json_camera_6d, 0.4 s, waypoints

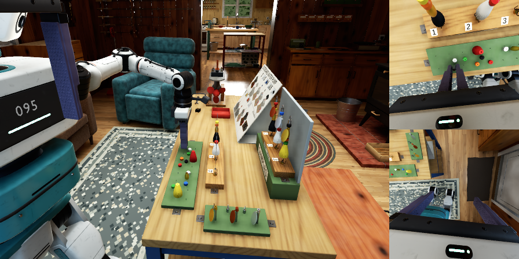R -185 2 271, 0 90 43, -29 41 -86, 128. L -41 60 986, 0 90 43, -9 43 -90, 12. Base. Camera 1318, 0 -90 -43
{"right": {"position": [-0.185, 0.002, 0.271], "rotation": [0.958, 0.122, -0.259, -0.286, 0.415, -0.864], "gripper": 0.128}, "left": {"position": [-0.041, 0.060, 0.986], "rotation": [0.996, 0.038, -0.084, -0.092, 0.431, -0.898], "gripper": 0.012}, "base": [0.000, 0.000, 0.000]}

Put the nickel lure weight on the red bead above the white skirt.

{"right": {"position": [-0.185, 0.002, 0.271], "rotation": [0.958, 0.122, -0.259, -0.286, 0.415, -0.864], "gripper": 0.128}, "left": {"position": [0.033, -0.026, 0.883], "rotation": [0.996, 0.038, -0.084, -0.092, 0.431, -0.898], "gripper": 0.000}, "base": [0.000, 0.000, 0.000]}
